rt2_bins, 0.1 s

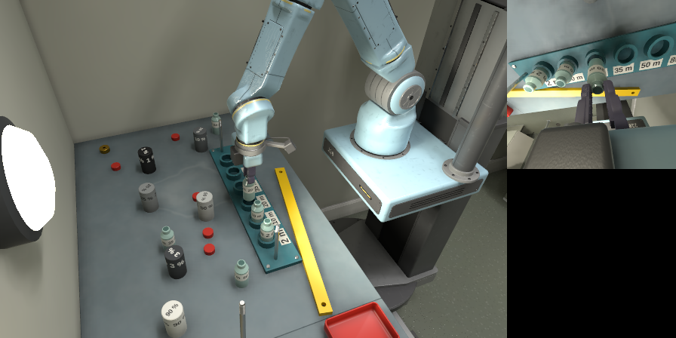R 475 56 117, 1 0 -100, 0 -100 0, 17. Camera 710 698 736, -27 -71 -65, -94 35 0

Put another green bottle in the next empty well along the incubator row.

0 128 128 125 129 128 128 212
